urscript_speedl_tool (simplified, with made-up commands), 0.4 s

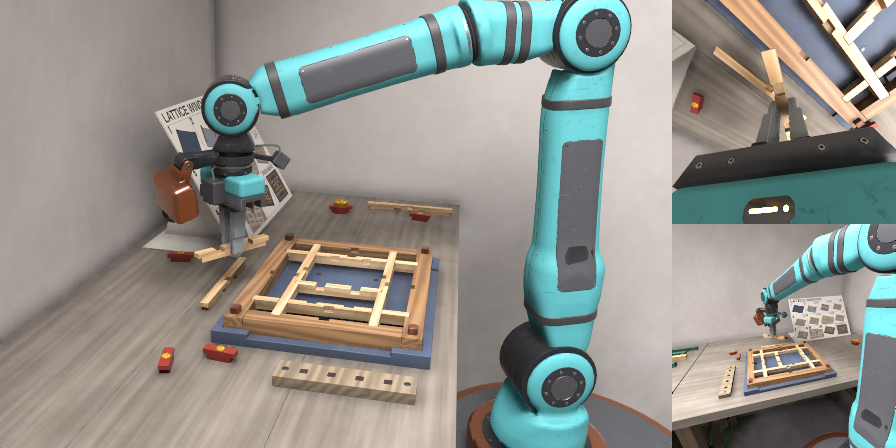R -153 378 991, 0 100 0, 70 0 -72, 13. Camera 1264, 1 32 95, 100 -4 0

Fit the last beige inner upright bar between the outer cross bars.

speedl(in_tool([0.189, 0.124, 0.003, 0.01, -0.01, 1.19]), a=5)
rq_move(255)
